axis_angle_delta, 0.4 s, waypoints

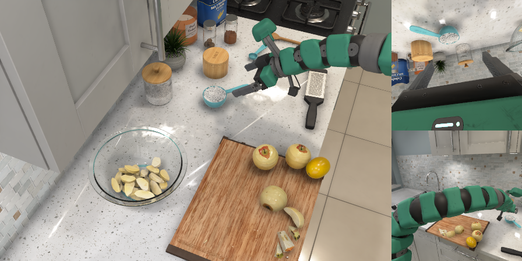R 702 -296 1062, 76 3 -64, -3 100 1, 110. Camera 430 652 1973, 27 -59 -76, -92 -40 -2

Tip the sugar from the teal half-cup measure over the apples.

position: 4.0 -2.5 -7.0; rotation: -0.56 0.16 -0.81 1.2
